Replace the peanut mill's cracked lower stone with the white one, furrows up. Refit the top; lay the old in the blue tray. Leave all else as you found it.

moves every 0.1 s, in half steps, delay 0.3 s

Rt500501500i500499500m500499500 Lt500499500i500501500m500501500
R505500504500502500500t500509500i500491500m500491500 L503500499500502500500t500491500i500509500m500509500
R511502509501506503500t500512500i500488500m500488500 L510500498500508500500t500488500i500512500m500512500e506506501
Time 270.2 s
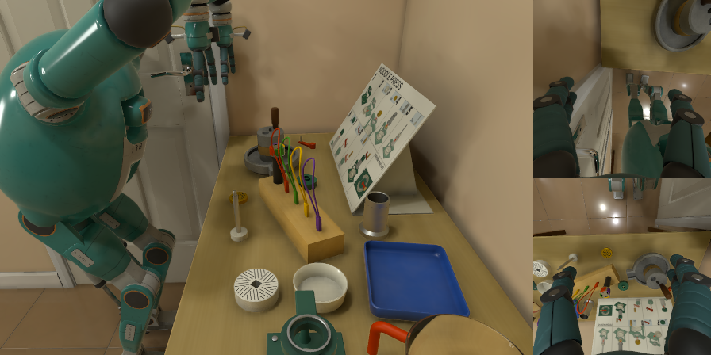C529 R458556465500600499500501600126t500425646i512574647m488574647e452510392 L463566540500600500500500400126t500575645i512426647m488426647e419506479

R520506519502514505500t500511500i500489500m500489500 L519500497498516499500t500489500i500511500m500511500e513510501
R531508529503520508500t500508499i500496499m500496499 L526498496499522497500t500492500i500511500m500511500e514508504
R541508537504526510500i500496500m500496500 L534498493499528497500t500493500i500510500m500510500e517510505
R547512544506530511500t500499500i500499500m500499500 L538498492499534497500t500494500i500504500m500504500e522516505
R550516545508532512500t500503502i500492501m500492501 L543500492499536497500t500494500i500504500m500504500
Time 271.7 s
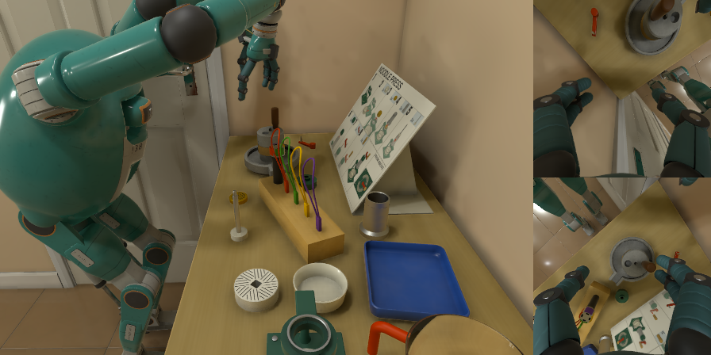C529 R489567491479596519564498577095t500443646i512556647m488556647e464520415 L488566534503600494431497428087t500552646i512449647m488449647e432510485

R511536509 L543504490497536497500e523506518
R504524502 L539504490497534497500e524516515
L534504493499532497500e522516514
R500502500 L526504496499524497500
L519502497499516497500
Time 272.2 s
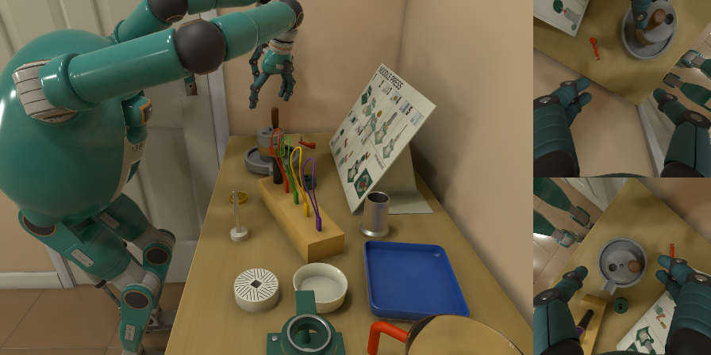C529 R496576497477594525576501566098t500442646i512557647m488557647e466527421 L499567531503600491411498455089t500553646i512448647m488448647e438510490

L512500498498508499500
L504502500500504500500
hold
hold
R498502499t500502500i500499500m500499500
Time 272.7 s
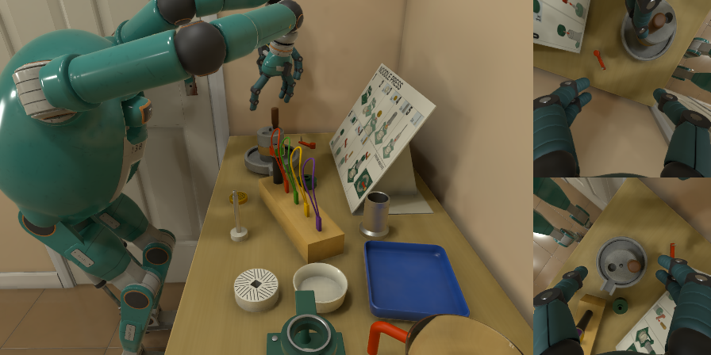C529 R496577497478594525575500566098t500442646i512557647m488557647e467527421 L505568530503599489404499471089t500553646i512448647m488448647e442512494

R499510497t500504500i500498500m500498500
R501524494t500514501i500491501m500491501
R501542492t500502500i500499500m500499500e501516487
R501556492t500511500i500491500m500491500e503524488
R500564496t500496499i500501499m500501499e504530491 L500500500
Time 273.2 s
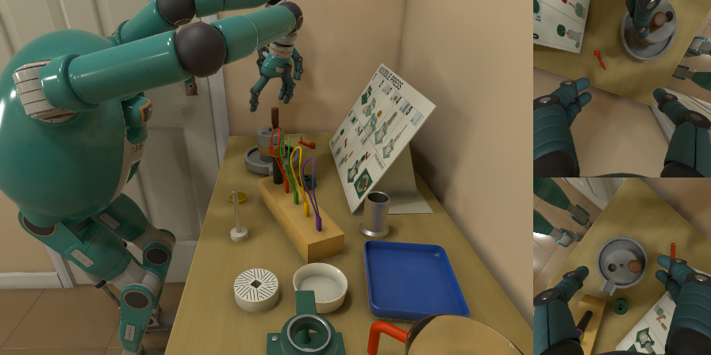C529 R496578497478594525575500566094t500445646i512556647m488556647e467528421 L505568530503599489404500471089t500553646i512448647m488448647e442512493

R501570498t500503500i500494500m500494500e504534495
R500560500t500494500i500503500m500503500e502526496
R500548500t500496500e503526499
R500536500e501520498
R500528500
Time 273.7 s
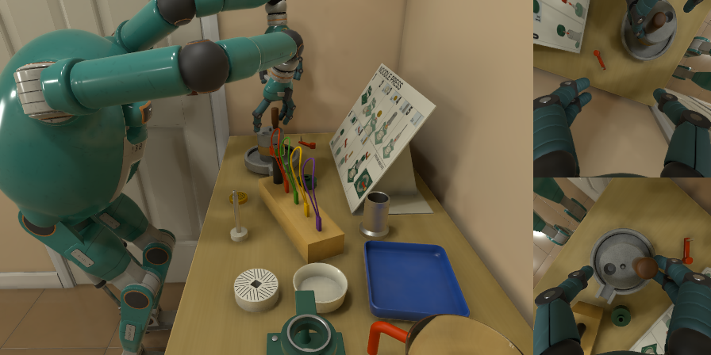C529 R496594495478594525575500566081t500451646i512549647m488549647e468535418 L505568530503599489404500471089t500553646i512448647m488448647e442512493

R502514501
R500506500
hold
hold
Rt500506500i500497500m500497500
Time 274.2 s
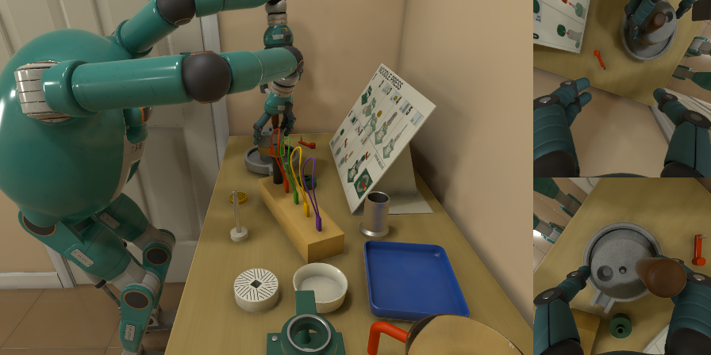C529 R496602495478594525575500566088t500447646i512552647m488552647e468539419 L505568530503599489404500471089t500553646i512448647m488448647e442512493

R499500502t500514500i500489500m500489500
Ri500489500m500489500
Ri500489500m500489500
Rt500499500i500498500m500498500
R500498500t500511499i500489499m500490499
R500488500t500524496i500481498m500482498
R500474500t500527495i500479497m500480497
R499458502t500530493i500475496m500476496
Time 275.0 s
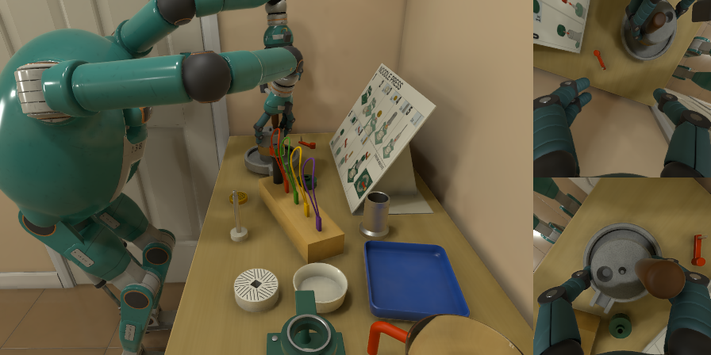C529 R496602495478594525575500566073t500454646i512545647m488544647e468539419 L505568530503599489404500471089t500553646i512448647m488448647e442512493

R500448500t500530493i500474496m500476496
R500432500
R500422500502502501500e496462500
R490428498502504501500e493462491 L498502495498504499500
R481448494500506500500e492466483 L495506487496508500500
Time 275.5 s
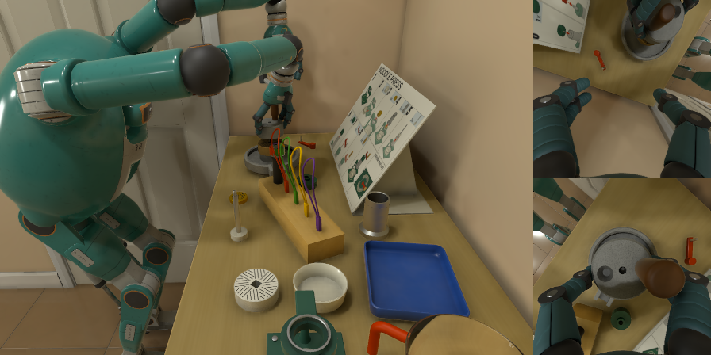C529 R496594495478594525575500566069t500457646i512543647m488543647e468536418 L505568530503599489404500471089t500553646i512448647m488448647e442511493

R465476491500514500500e491478466 L493510475493514501500
R450508485500522500500e490490448 L492514468488520502500
R436534473500528500500e486498431 L490520461487526501500
R431544462500532500500e482504425 L488520456487530501500
R438552447501534503500e476508418 L488522451485532500500
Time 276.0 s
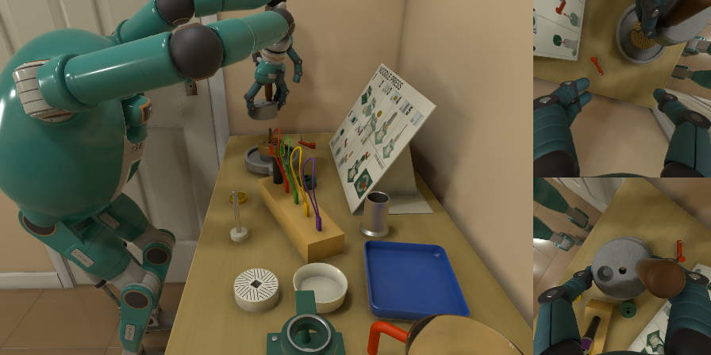C529 R490581494480594527581500559069t500457646i512544647m488543647e466528415 L504570527501599485402498479089t500553646i512448647m488448647e441511493

R449558437501534503500e472506423 L488524451484532502500
R463560428500536500500e466510421 L489526454484532502500
R477558425500536500500e463512423 L488526456484532502500
R488554430500530500500e466512438 L488526456484532502500
R495548446500522500500e474516454 L490528457484530502500
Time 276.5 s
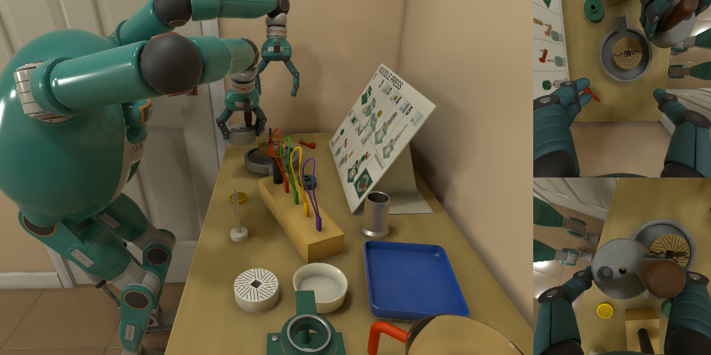C529 R474596482489594532595500532069t500457646i512543647m488543647e460529394 L500576514494596472400496508089t500553646i512448647m488448647e440512491

R498540469499512502500e488516477 L490532457484530502500
R501528487499506502500e497512492 L489534459487530501500
R502512496e500504500 L493544466489524500500
L494554473491518501500
R500496500 L497546486495510502500
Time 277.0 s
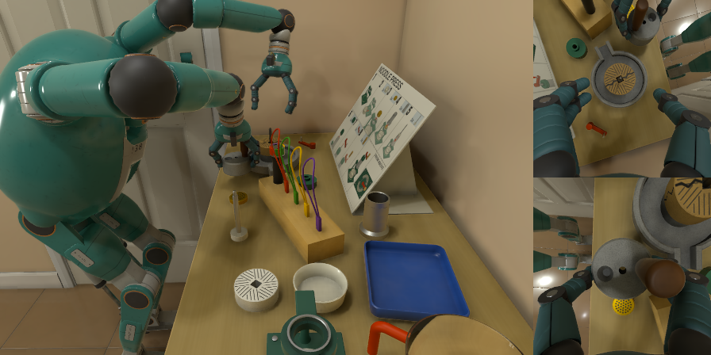C529 R472610468496594534599500511069t500457646i512544647m488543647e452533380 L497583501482591462407498537089t500553646i512448647m488448647e441515491

L498532495497504501500
L500518500
hold
hold
hold
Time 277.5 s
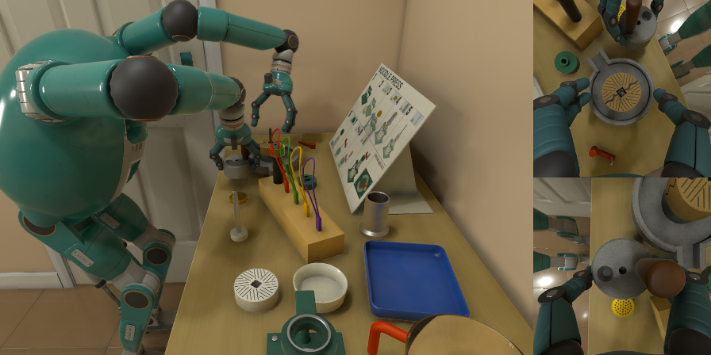C529 R472611468496594534599500510069t500457646i512544647m488543647e453534380 L496594497477588459412500548089t500553646i512448647m488448647e444521491

hold
R500508500 L499508502
R500522500 L498520504
R500534500 L498536506
R500536500 L499544506
R501532498 L500544504
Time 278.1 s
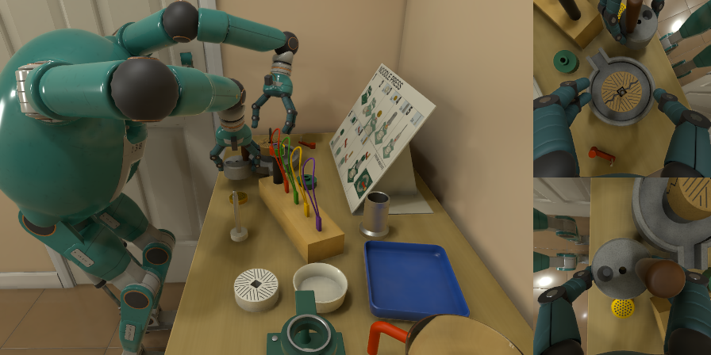C529 R472613468496594534599500511069t500457646i512544647m488543647e453534380 L496596497477588459412500548089t500553646i512448647m488448647e444521491

R501518498 L500536500
R498506499 L498530499
R498504499 L500524500
R498504499500500500500 L502512501
hold
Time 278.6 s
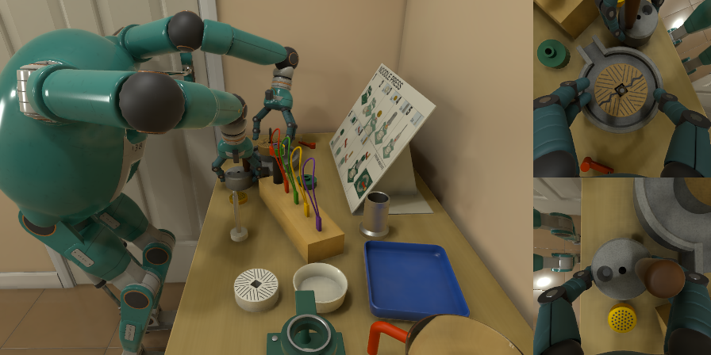C529 R472621468497594534599500511069t500457646i512543647m488543647e454539381 L496606498477588459412500548089t500553646i512448647m488448647e446527491

L500500500
hold
R500506500t500522496i500480497m500481497 Lt500493500i500503500m500503500
Rt500508500i500493500m500494500 L502500501t500486500i500511500m500511500
R499502497t500499500i500501500m500501500
R499502497t500498500i500503500m500502500 L502500501i500511500m500511500
R498500499t500497500i500503500m500503500 Lt500501500i500503500m500501500
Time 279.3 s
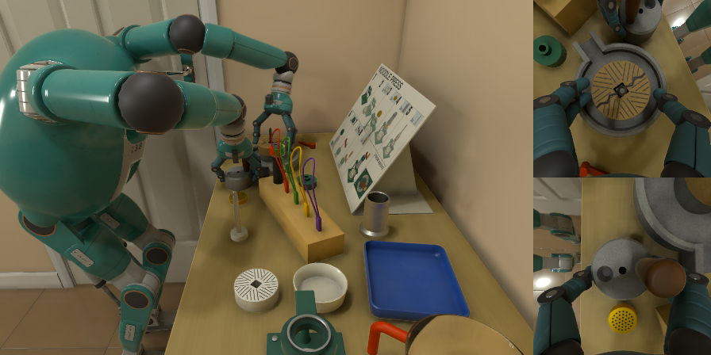C529 R472621468497594534599499511069t500456645i512543647m488542647e454539381 L496609498477588459412500548087t500552646i512448647m488448647e446529491

R500488500t500497500i500504500m500504500 Lt500488499i500511499m500509499
R500470500t500492500i500507500m500508500 L500498500t500476496i500519498m500517498
R500448500t500494500i500505500e493468495 L500486500t500473495i500521498m500519498e494506493
R498432499m500504500e490460493 L500472500t500469493i500526496m500523496
R498422499e487456495 L500458500m500524496
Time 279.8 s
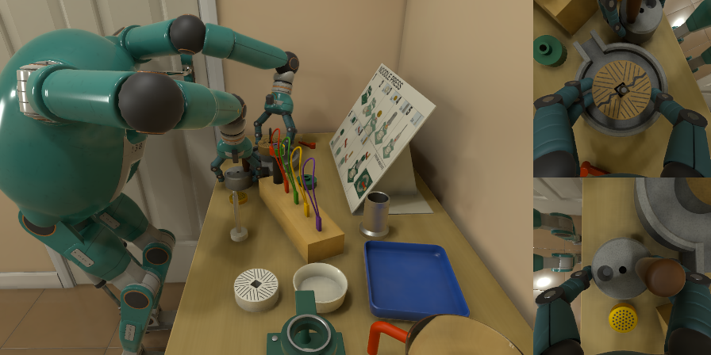C529 R472620468497594534599500511077t500453645i512547647m488546647e454539381 L496609498477588459412500548074t500546646i512454647m488455647e447529491

R498420499 L500446500
R498418495 L500432500
R493420486500504500500 L500424500
R482426460502514501500 L504418502500496500500
R472438434502522501500 L506424502500492500500
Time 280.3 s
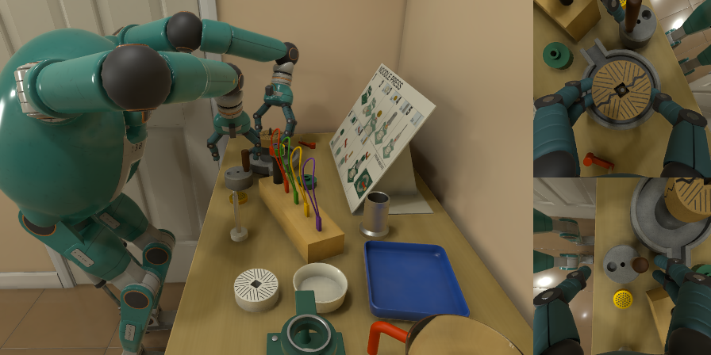C529 R472602467497594534599499510088t500447645i512552647m488552647e451529379 L496601498478588459412500548071t500544645i512455647m488456647e445527490

R466448416500526500500 L514442504500482500500
R467454408500528500500 L523460508500472500500
R473458406502530501500 L529476513498466499500e503480514
R479460402502530501500 L531484513498464499500
R484466400500530500500 L531488515500464500500
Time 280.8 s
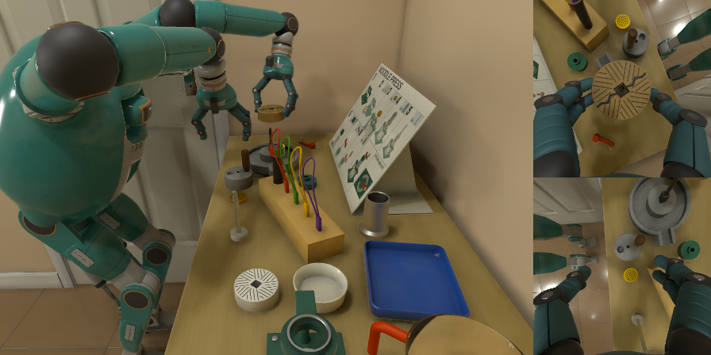C529 R466583454502594535600499496088t500447645i512552647m488552647e435521366 L498582498480588458409500541071t500544645i512455647m488456647e443518491

R491470398501530498500 L531488515501464498500
R498476397502530501500 L531490515501462498500
R507480397502528501500 L528492516500462500500
R516490396500528500500 L529492519500462500500
R525502395500530500500e444512494 L529490519501462498500
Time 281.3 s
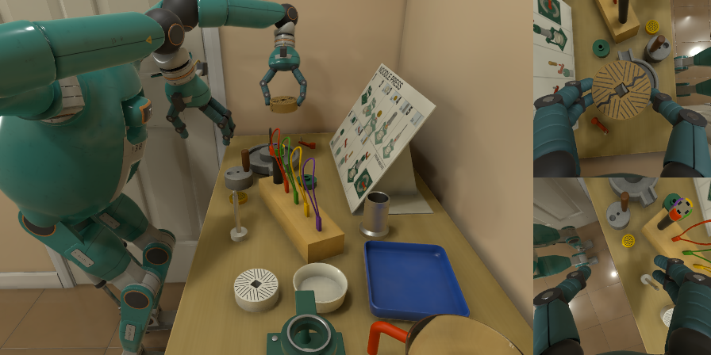C529 R461573428513593534594499467088t500447645i512552647m488552647e404521351 L507578502496588453400500509071t500544645i512455647m488456647e444515494

R534514399500532500500e463514495 L529490519499464497500e502512496
R539526403501532498500 L526490520499464497500e502514494
R542544416501530498500 L526492522500464500500e499504497
R544556423501530498500 L526490522500462500500e498498499
R547564431500530500500 L525496524500462500500
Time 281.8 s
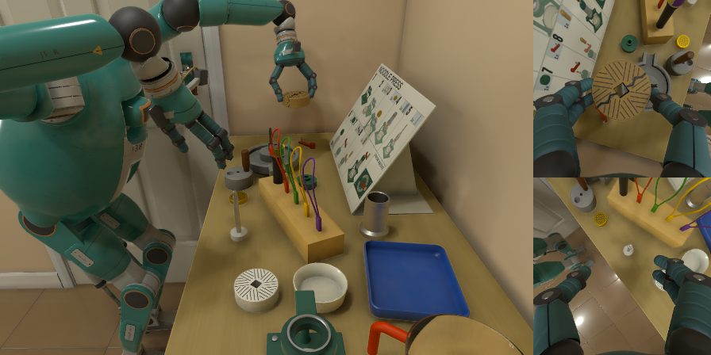C529 R466571399522593531581500442088t500447645i512552647m488552647e385524349 L515576507513588455404500473071t500544645i512455647m488456647e444516494

R550566432501530498500 L525492524501462498500
R552570435501530498500 L524494525501464498500
R551568441501530498500 L522494525500464500500
R544568452501526498500 L521494526500462500500e498498499
R535564463501520498500 L521494528501462498500e500498500
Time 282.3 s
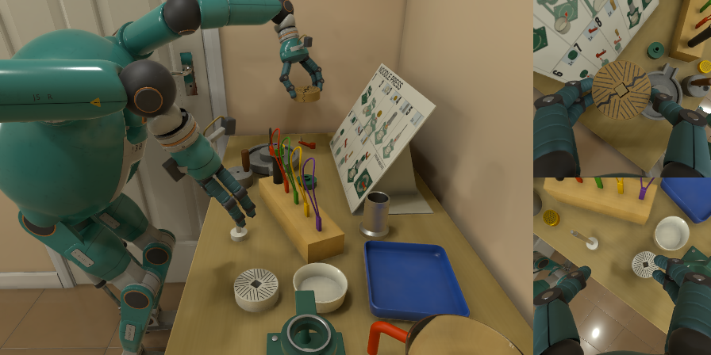C529 R478587378531592524562500421088t500447645i512552647m488552647e387524349 L523574513528588462419500441071t500544645i512455647m488456647e444518493

R520552478498512499500 L518494529501462498500e501504498
R508536492 L518496529501462498500e503506499
R500518500 L518496529501464498500e502502501
L516494529500464500500e502504501
L514496528498466499500
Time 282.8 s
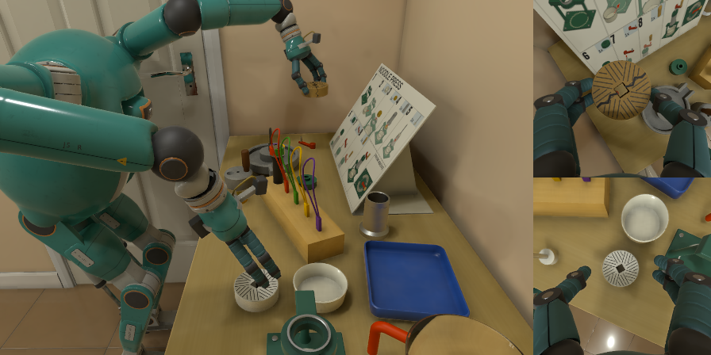C529 R488604366536592518545500410088t500447645i512552647m488552647e397525349 L529574521539588474445500417071t500544645i512455647m488456647e445518493

R500498500 L513496525501470498500
L510496517501480498500
L504498510500486500500
L501496507
hold
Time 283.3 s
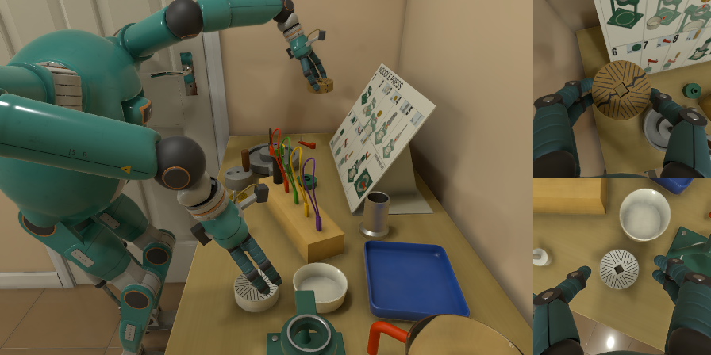C529 R488606365536592517544500410088t500447645i512552647m488552647e398526349 L534573529545588488474500403071t500544645i512455647m488456647e445520493

hold
hold
R495508502
R490520504
R488536503
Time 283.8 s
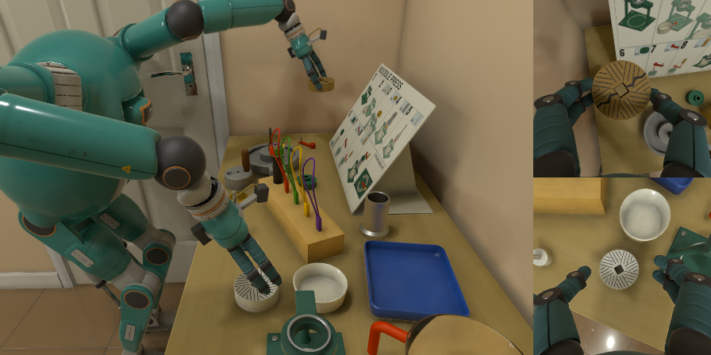C529 R488606365536592517544500410088t500447645i512552647m488552647e398526349 L535573530546588491480500402071t500544645i512455647m488456647e446521493

R490546502
R495548502
R499542502
R500534500
R500526500
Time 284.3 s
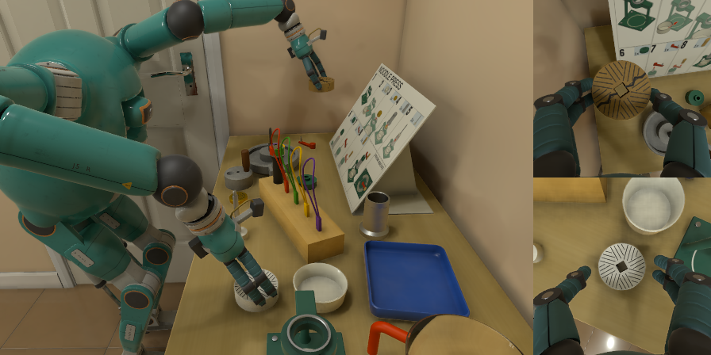C529 R486615366536592517544500410088t500447645i512552647m488552647e399526349 L535573530546588491480500402071t500544645i512455647m488456647e446521493

R500514500
hold
hold
hold
R500502500t500511500i500492500m500492500
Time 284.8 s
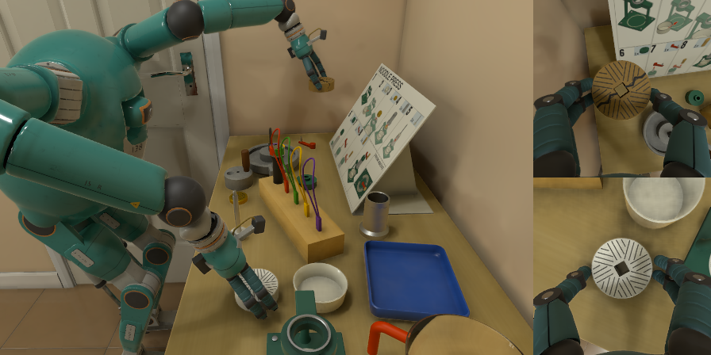C529 R486622366536592517544500410088t500447645i512552647m488552647e402528349 L535573530546588491480500402071t500544645i512455647m488456647e446521493

Rt500514500i500489500m500488500
R501502503i500489500m500488500
Rt500499500i500500499m500499500
Rt500509500i500492500m500493500
R500498500t500521497i500483499m500484499
R500486500t500528495i500478498m500479498
R497470501t500526495
R497444507501498498500t500531493i500474496m500476496
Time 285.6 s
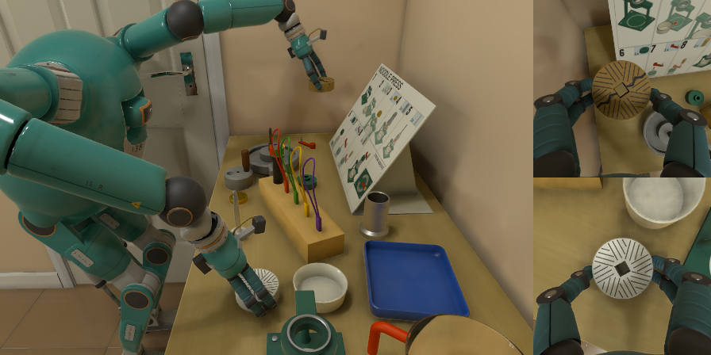C529 R486622367536592517544500410074t500454646i512546647m488546647e403528349 L535573530546588491480500402071t500544645i512455647m488456647e446521493

R491424516500496500500t500530493
R484412532500490500500
R480410548500486500500
R476412557500484500500
R473414563502484501500
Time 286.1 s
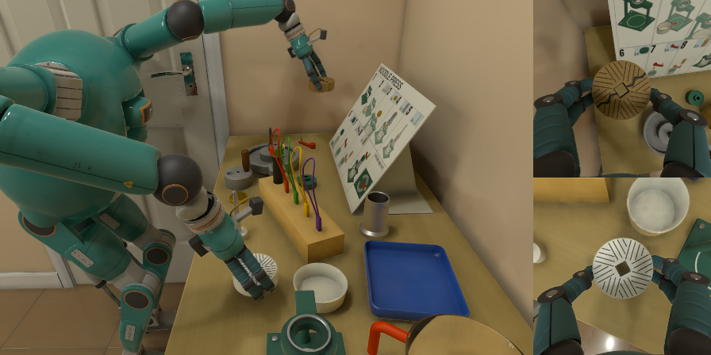C529 R485611368536592518546500411071t500456645i512545647m488544647e397526349 L535573530546588491480500402071t500544645i512455647m488456647e446521493

R472420571502484501500
R473428578500482500500
R475438585500482500500
R477446590502484501500
R478452597502484501500
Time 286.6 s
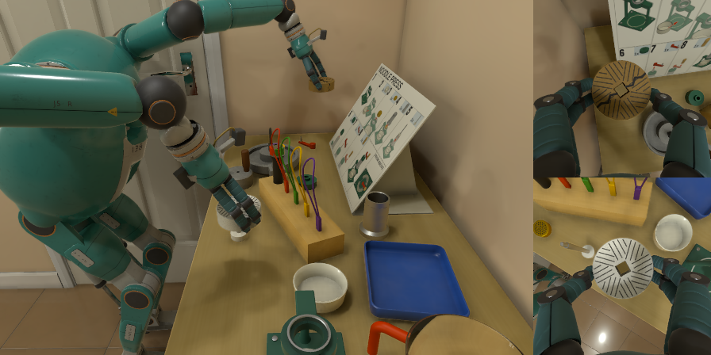C529 R479588384533592523558500418071t500456645i512545647m488544647e389523349 L535573530546588491480500402071t500544645i512455647m488456647e446521493

R483458597500484500500
R486460600500482500500
R490460600502482501500e569490516
R496464602502484501500e579480525
R501472605502484501500e584476533
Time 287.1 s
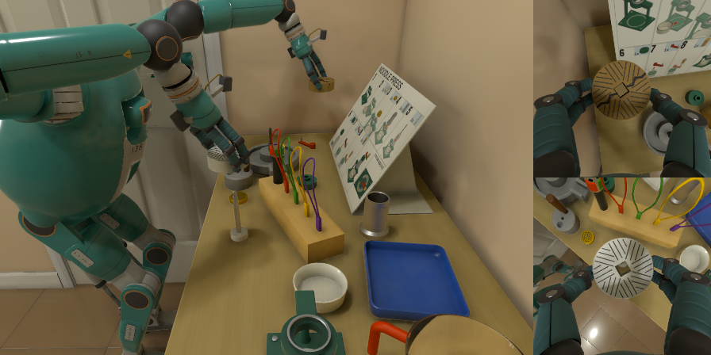C529 R474574409529592527570499428071t500456645i512545647m488544647e396522350 L535573530546588491480500402071t500544645i512455647m488456647e446521493

R507490607500482500500
R512504605500484500500
R515514602502484501500
R520522602503484499500
R527526600501484498500
